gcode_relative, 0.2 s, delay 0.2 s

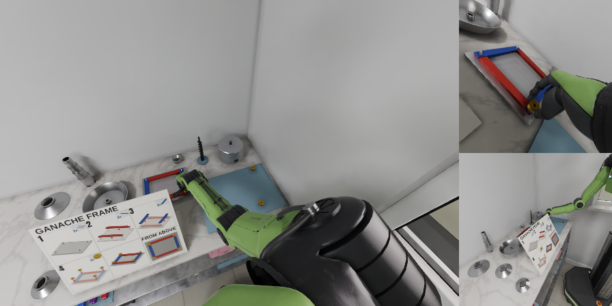R 618 -165 42, 0 0 -100, 100 -2 0, 1, tips 1 35 124, 29 59 125, 7 44 68, -10 41 62. Base. Head -38 48. Camera 112 -49 836, 53 -41 -74, -62 -79 0

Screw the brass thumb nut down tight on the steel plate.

G91 G1 X0.0 Y0.0 Z0.0 A0.0 B0.0 C0.0 S0.0
M100 (thumb) 3.8 -0.2 -1.5
M100 (index) -2.1 1.2 -0.3
M100 (ring) 0.0 -0.5 1.0
